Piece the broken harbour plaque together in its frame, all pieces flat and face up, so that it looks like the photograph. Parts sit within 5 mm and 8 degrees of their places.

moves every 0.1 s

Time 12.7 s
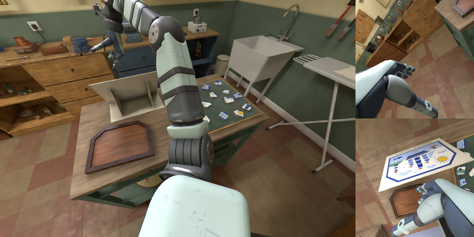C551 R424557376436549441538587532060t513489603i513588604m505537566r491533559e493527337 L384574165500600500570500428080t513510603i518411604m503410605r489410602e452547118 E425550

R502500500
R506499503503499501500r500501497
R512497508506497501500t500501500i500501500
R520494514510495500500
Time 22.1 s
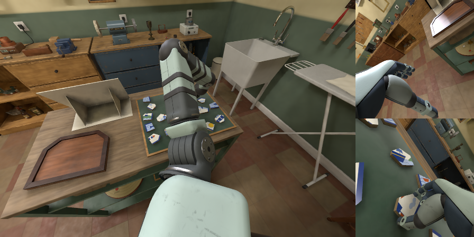C551 R516636395500600500454500589035t513505604i513568605m505537556r492534550e497541348 L384574165500600500570500428080t513510603i518411604m503410605r489410602e451547118 E425550

R499482499499499500500
R488475494499496500500
R475474487500493500500t501511500m500501499r500501498
R458481480500489500500
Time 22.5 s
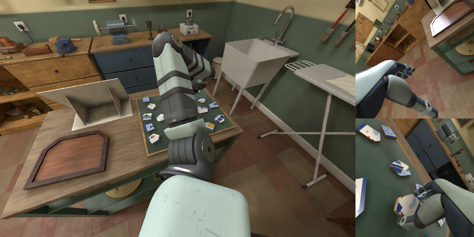C551 R510626393501600500449501586035t513505604i513568605m506537554r492535548e491535343 L384574165500600500570500428080t513510603i518411604m503410605r489410602e451547118 E425550

R446491474500485500500
R441498471500484500500
R440500471500484500500
R440500471500484500500
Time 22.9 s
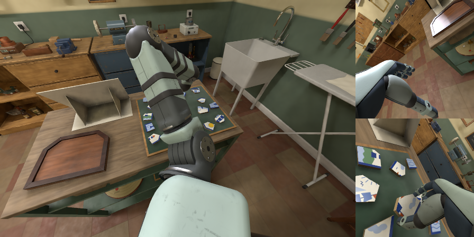C551 R485624381501600500431501572035t513505605i513568605m506537553r492536547e476530332 L384574165500600500570500428080t513510603i518411604m503410605r489410602e451547118 E425550

R441500471500484501500
R441500471499484501500e469501471
R441500472499484500500
R440500472500484500500
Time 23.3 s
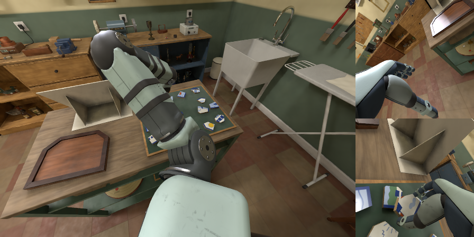C551 R458623369501600499415501553035t513505605i513568605m506537553r492536547e462530319 L384574165500600500570500428080t513510603i518411604m503410605r489410602e452547118 E425550

R440500471500484501500
R441500472500484501500
R442500472500484501500
R441500471500484500500e482509473
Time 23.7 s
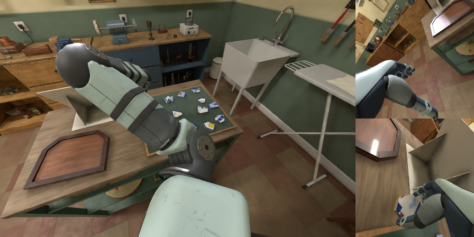C551 R432624356501600499405501531035t513505605i513568605m506537553r492536547e453531306 L384574165500600500570500428080t513510603i518411604m503410605r489410602e452547118 E425550

R441500472500484500500e484511476
R441500472500484501500e487511481
R441499472500484501500
R441499472500484501500
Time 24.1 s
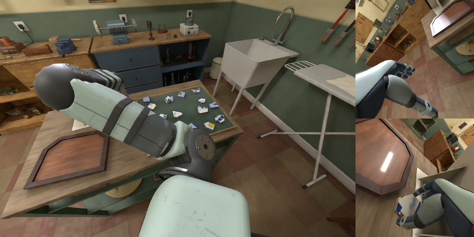C551 R405624344501600499400501507035t513505605i513568605m506537553r492536547e447536297 L384574165500600500570500428080t513510603i518411604m503410605r489410602e452547118 E425550

R441500472500484501500
R441500472500484501500
R442501472500484501500
R448503475500486501500
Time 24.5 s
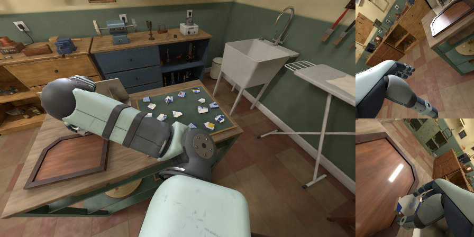C551 R378624331501600499402501482035t513505605i513568605m506537553r492536547e443545299 L384574165500600500570500428080t513510603i518411604m503410605r489410602e452547118 E425550

R458507481501489501500
R474511488501493501500
R488514495500496501500
R496509499
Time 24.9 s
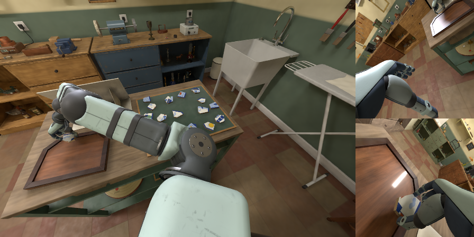C551 R366628325501600500404501471035t513505605i513568605m506537553r492536547e441555304 L384574165500600500570500428080t513510603i518411604m503410605r489410602e452547118 E425550

R500503500
hold
hold
hold
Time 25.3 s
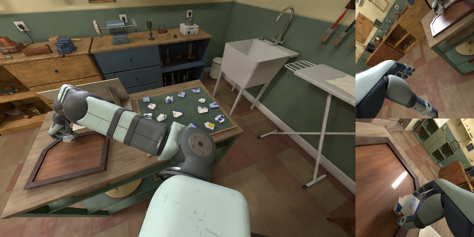C551 R365629325501600500405500470035t513505605i513568605m506537553r492536547e441556305 L384574165500600500570500428080t513510603i518411604m503410605r489410602e452547118 E425550

hold
R501500501
hold
R502501501
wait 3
